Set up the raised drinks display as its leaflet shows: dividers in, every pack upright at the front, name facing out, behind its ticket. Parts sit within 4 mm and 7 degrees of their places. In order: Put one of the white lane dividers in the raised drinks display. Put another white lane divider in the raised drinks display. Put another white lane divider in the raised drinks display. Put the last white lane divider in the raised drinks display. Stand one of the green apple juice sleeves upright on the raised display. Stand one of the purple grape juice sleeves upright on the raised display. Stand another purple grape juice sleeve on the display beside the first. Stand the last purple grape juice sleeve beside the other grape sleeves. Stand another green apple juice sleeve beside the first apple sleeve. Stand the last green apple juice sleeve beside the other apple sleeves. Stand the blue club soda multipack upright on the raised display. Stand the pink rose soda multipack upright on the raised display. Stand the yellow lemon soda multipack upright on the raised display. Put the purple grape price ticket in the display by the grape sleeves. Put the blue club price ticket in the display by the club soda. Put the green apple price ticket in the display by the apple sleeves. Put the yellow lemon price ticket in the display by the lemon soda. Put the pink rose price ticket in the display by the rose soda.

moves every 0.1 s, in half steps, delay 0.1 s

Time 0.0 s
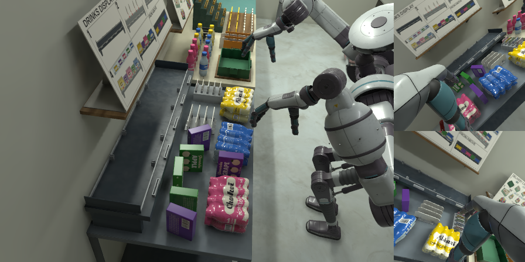C542 R580674578499600499406500534119t521486652i530630654m506630655e650637675 L577676454500600501594500466119t521514652i530370654m506370654e663698386

hold
Rt500503501i500497501m500496500
R500498500t500507501i500493501m500493500
R500496500t500510501i500490501m500490500
Rt500511500i500489500m500489500
Rt500510500i500490500m500489500
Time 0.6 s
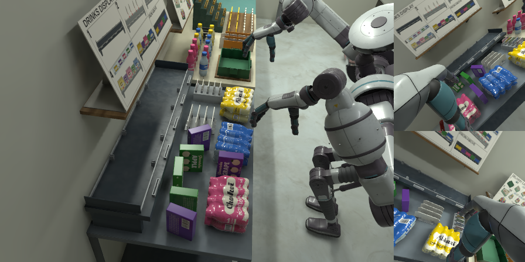C542 R580673578499600499406500534102t522497653i530619655m506620654e650637675 L577676454500600501594500466119t521514652i530370654m506370654e663698386

Rt500510500i500490500m500489500
Rt500511500i500490500m500489500
Rt500512500i500489500m500489500
Rt500512500i500489500m500489500 B501501500
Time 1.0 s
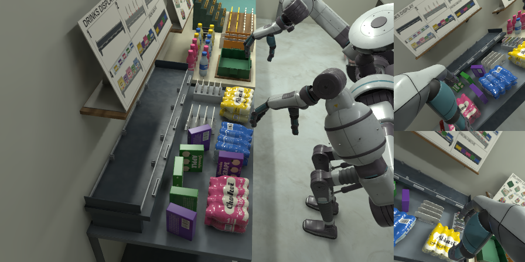C542 R580673578499600499406500534076t521510653i530606655m506606654e650637675 L577676454500600501594500466119t521514652i530370654m506370654e663698386

Rt500511500i500489500m500489500 B503504502
Rt500510500i500489500m500488500 B506509504
Rt500509500i500489500m500488500 B510514507
Rt500509500i500489500m500489500 B514519509
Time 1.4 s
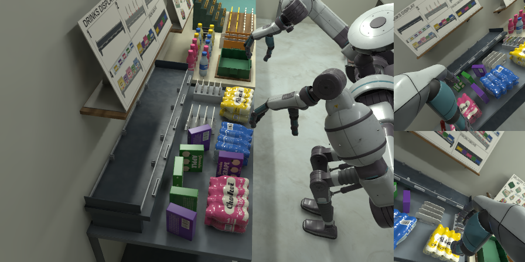C542 R577673575499600499406499533050t521522653i530592655m506592655e645637672 L575676450500600500594500467119t521514652i530370654m506370654e661698383

Rt500509500i500489500m500489500 B518523511
Rt500509500i500489500m500489500 B520527513
Rt500510500i500493500m500489500 B522530515
Rt500510500i500493500m500495500 B524533516
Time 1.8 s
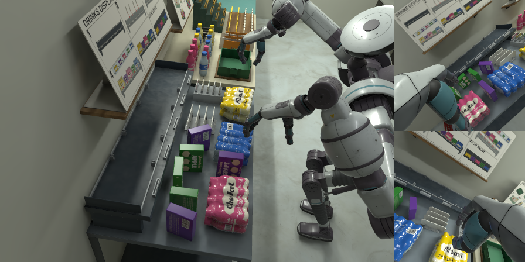C542 R564673561499600499404500529026t521533653i530579655m506578655e629637660 L567676436500600500596500471119t521514652i530370654m506370654e656698372

Rt500501499i500496499 B526536517
Rt501511497i500488497m500495498 B528538517
Rt500501500i500499500m500498500 B528538518
Rt500502501m500499500 B528538518
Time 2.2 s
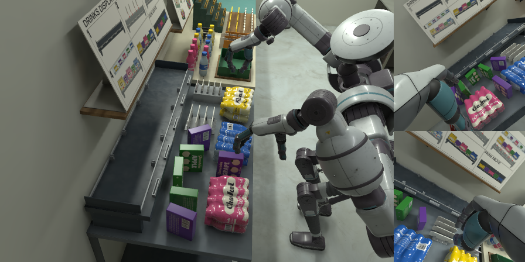C542 R547673540499600499403500524010t522542652i530570653m506573654e607637643 L556676416500600501597500476119t521514652i530370654m506370654e648698357

Rt499499502 B527537518
Rt500505499i500496499m500498500 B526536517
Rt500502500i500501500m500501500 B525534516
Ri500501500m500501500 B524532515
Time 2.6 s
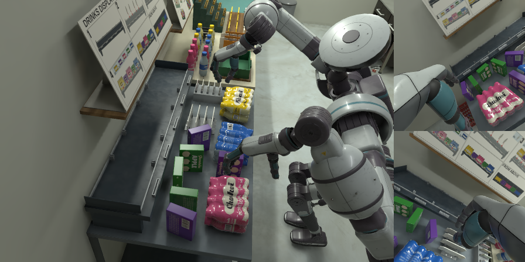C542 R531673519500600499402500519009t522543653i530572654m506573654e586637626 L547676396500600501598500481119t521514652i530370654m506370654e642698342

B521529514
B518525512
B516521510
B513517508
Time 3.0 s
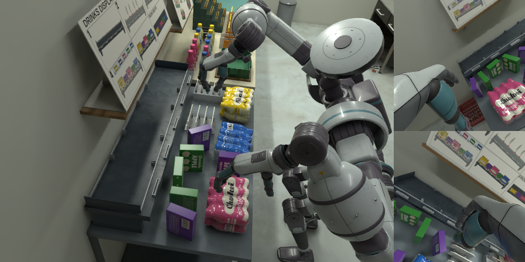C542 R521674504500600499401500516013t521542653i530575655m506575654e571636612 L541677381500600501599500484119t521514652i530370654m506370654e638698331

B509512506
B505506503
hold
hold
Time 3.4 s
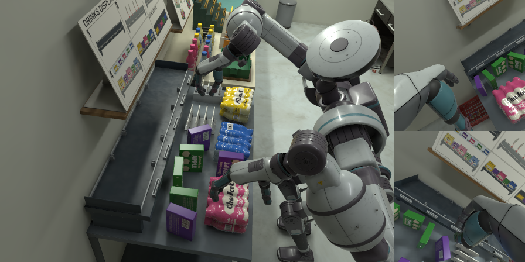C542 R517674499500600499401500514013t521542653i530575655m506575654e567636608 L539677377500600501599500485119t521514652i530370654m506370654e637698327

hold
hold
hold
hold
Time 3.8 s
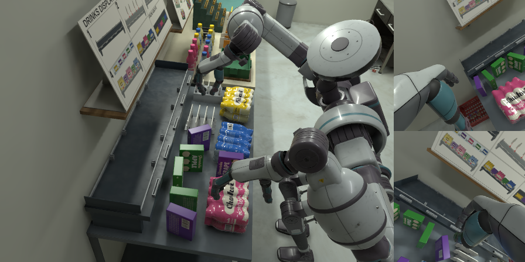C542 R518673500500600499401500514013t521542653i530575655m506575654e567637608 L540676377500600501599500485119t521514652i530370654m506370654e637698327

hold
hold
hold
R500502500
Re500498500 L500502500e504498499
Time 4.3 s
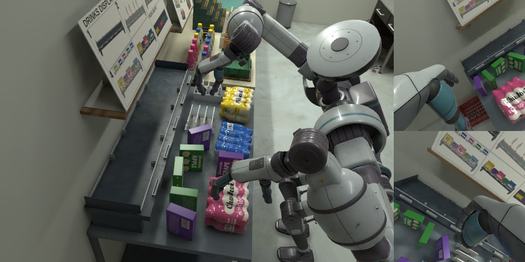C542 R518673500500600499401500514013t521542653i530575655m506575654e567637608 L540676377500600501599500485119t521514652i530370654m506370654e637698327

Re500494500 L500502500e507494500
R500500500e501490502 Le507492500
Re501490502 Le510492500
Re501490502 Le512490499
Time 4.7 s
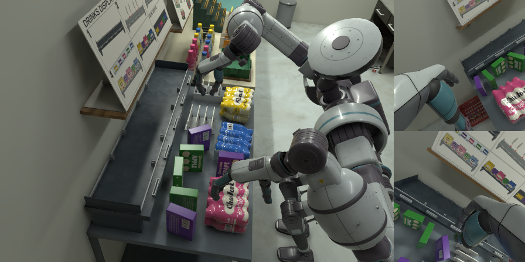C542 R518674500500600499401500514013t521542653i530575655m506575654e567635609 L540677377500600501599500485119t521514652i530370654m506370654e639696327

Re501488502 Le513488501
Re500486503 Le513488501
Re500482503 Le516486501
R500502500e501482502 Le517484500
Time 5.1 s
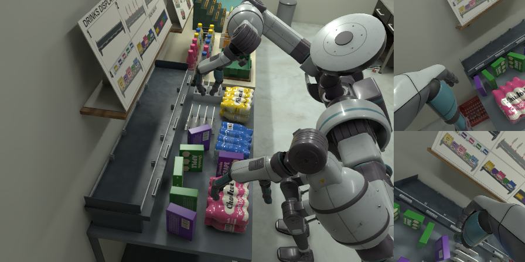C542 R518674500500600499401500514013t521542653i530575655m506575654e567632609 L540676377500600501599500486119t521514652i530370654m506370654e642693328

Re501482502 L500504500e517484500
Re501482502 Le518484502
R500500500e501478502 Le518480502
Re500480503 Le518480502
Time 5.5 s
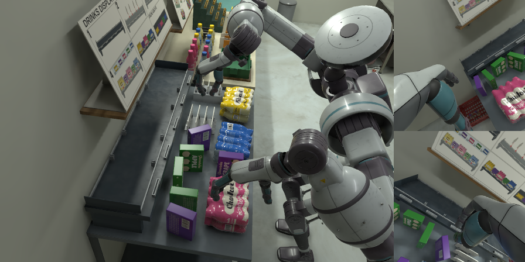C542 R518674500500600499401500514013t521542653i530575655m506575654e568627609 L540677377500600501599500485119t521514652i530370654m506370654e645689328

Re501478502 Le518478502
Re501480502 Le518480502
Re501482502 L500502500e515484504
Re501478502 Le517480503
